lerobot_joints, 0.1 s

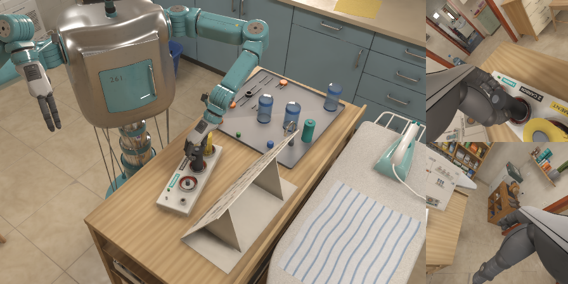R joints 106 53 -51 109 81 -111 49, 442 -273 443, 0 0 -100, 100 0 0, 96, tips 15 -12 123, 21 106 124, 4 106 125. L joints 97 48 -108 106 99 -38 -18, 459 128 116, -1 -1 -100, -35 94 -1, 34, tips 16 -22 124, 24 -71 125, 6 -71 125. Torso joints 367. Base. Camera 1342 -221 1142, -63 29 -72, 43 90 0
{"right_j1.pos": 106.5, "right_j2.pos": 52.7, "right_j3.pos": -51.4, "right_j4.pos": 108.7, "right_j5.pos": 80.8, "right_j6.pos": -111.3, "right_j7.pos": 49.0, "right_grip.pos": 100, "right_thumb_x.pos": 15.0, "right_thumb_y.pos": -12.0, "right_thumb_z.pos": 123.1, "right_index_x.pos": 21.2, "right_index_y.pos": 105.6, "right_index_z.pos": 124.3, "right_middle_x.pos": 4.0, "right_middle_y.pos": 106.3, "right_middle_z.pos": 125.3, "left_j1.pos": 97.2, "left_j2.pos": 47.9, "left_j3.pos": -107.8, "left_j4.pos": 106.0, "left_j5.pos": 99.0, "left_j6.pos": -37.8, "left_j7.pos": -18.0, "left_grip.pos": 36, "left_thumb_x.pos": 15.5, "left_thumb_y.pos": -22.0, "left_thumb_z.pos": 124.1, "left_index_x.pos": 24.3, "left_index_y.pos": -71.2, "left_index_z.pos": 125.2, "left_middle_x.pos": 6.3, "left_middle_y.pos": -71.2, "left_middle_z.pos": 125.2, "t1.pos": 366.5, "forward.pos": 0.0, "left.pos": 0.0, "turn_left.pos": 0.0}

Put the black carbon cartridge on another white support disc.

{"right_j1.pos": 106.5, "right_j2.pos": 52.7, "right_j3.pos": -51.4, "right_j4.pos": 108.7, "right_j5.pos": 80.7, "right_j6.pos": -111.3, "right_j7.pos": 49.0, "right_grip.pos": 100, "right_thumb_x.pos": 15.0, "right_thumb_y.pos": -12.0, "right_thumb_z.pos": 123.1, "right_index_x.pos": 21.2, "right_index_y.pos": 105.6, "right_index_z.pos": 124.3, "right_middle_x.pos": 4.0, "right_middle_y.pos": 106.3, "right_middle_z.pos": 125.3, "left_j1.pos": 97.2, "left_j2.pos": 47.9, "left_j3.pos": -107.8, "left_j4.pos": 105.9, "left_j5.pos": 99.1, "left_j6.pos": -37.8, "left_j7.pos": -18.1, "left_grip.pos": 22, "left_thumb_x.pos": 14.6, "left_thumb_y.pos": -22.0, "left_thumb_z.pos": 124.1, "left_index_x.pos": 24.3, "left_index_y.pos": -70.2, "left_index_z.pos": 125.2, "left_middle_x.pos": 6.3, "left_middle_y.pos": -71.2, "left_middle_z.pos": 126.2, "t1.pos": 366.5, "forward.pos": 0.0, "left.pos": 0.1, "turn_left.pos": 0.0}
